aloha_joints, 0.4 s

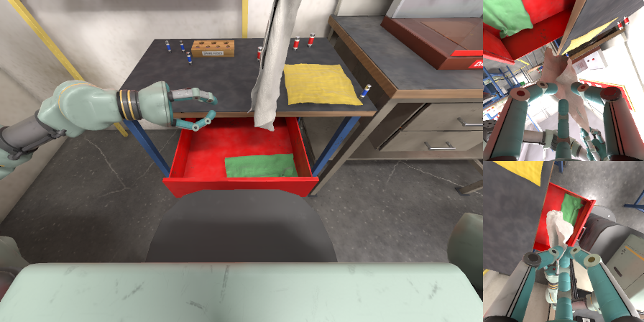R joints 140 12 -102 61 -106 148 2, 458 -83 1147, 0 0 -100, -99 16 0, 0, tips 0 -9 148, 5 5 149, -5 5 148. L joints 66 62 -59 131 -93 33 73, 449 70 925, 33 -91 -25, 94 34 0, 25, tips 0 22 145, 17 -10 144, -17 -10 144. Torso joints 160. Base. Head 0 55. Camera 105 -7 1185, 56 0 -83, 0 -100 -1
[1.146, 1.077, -1.035, 2.292, -1.623, 0.573, 1.276, 0.18, 0.000, 0.022, 0.145, 0.017, -0.010, 0.144, -0.017, -0.010, 0.144, 2.449, 0.201, -1.779, 1.061, -1.854, 2.580, 0.032, 0.00, 0.000, -0.009, 0.148, 0.005, 0.005, 0.149, -0.005, 0.005, 0.148, 0.160, 0.000, 0.000, 0.000, -0.002, 0.961]

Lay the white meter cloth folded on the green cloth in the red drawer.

[1.186, 1.002, -1.040, 2.342, -1.854, 0.589, 1.531, 0.25, 0.000, 0.026, 0.146, 0.023, -0.013, 0.147, -0.022, -0.013, 0.146, 2.441, 0.203, -1.762, 1.061, -1.877, 2.597, 0.270, 0.11, 0.000, 0.011, 0.138, -0.017, -0.009, 0.132, 0.016, -0.009, 0.132, 0.160, 0.000, 0.000, 0.000, -0.001, 0.961]
